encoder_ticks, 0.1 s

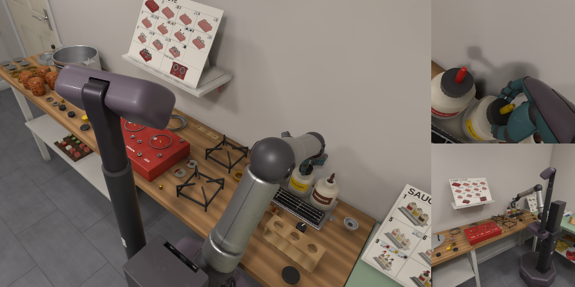R joints 12 25 12 92 -4 27 -1, 630 -2 134, 0 1 -100, 100 3 0, 44, tips 14 16 124, 25 75 125, 6 76 125, -10 43 56, -22 42 51. Torso joints 615. Base. Camera -252 -216 942, 61 46 -65, 64 -77 5
2183,2331,2184,3097,1998,2352,2034,44,14,16,124,25,75,125,6,76,125,-10,43,56,-22,42,51,615,0,0,2048

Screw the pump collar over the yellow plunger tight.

1893,2336,1899,3090,1822,2406,2512,29,18,41,119,23,64,123,5,66,123,-10,43,56,-22,42,51,615,0,0,2048
